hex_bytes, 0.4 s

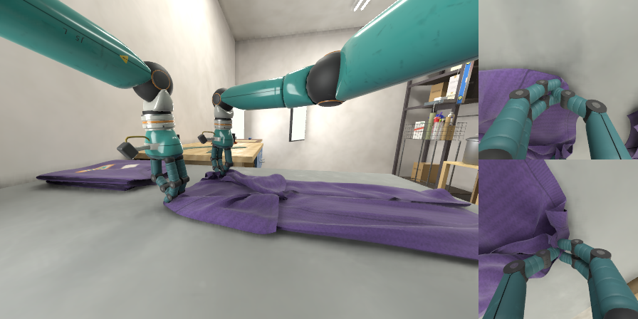R -60 139 541, -5 100 8, -60 -9 79, 0, tips 0 -6 141, 12 7 143, -12 8 144. L -157 142 345, 4 100 7, -88 0 47, 0, tips 0 -2 140, 12 -4 145, -12 -1 143. Base. Head -28 10. Camera 169, 0 17 98, 100 0 0

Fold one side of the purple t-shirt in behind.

83788676977A7DD628FFF8008008008007F17FF8007F18007FC7FD7577F57FF77EFFF80080080080080080080080C802800800800800800
